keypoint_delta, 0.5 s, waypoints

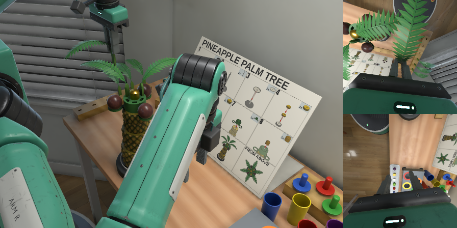R 45 485 451, 0 100 0, 63 0 78, 51. L -159 406 819, 2 100 2, -68 -1 73, 10. Camera 727, 0 61 79, 100 0 0

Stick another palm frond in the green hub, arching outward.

R500500500 L555464411499501478497500516
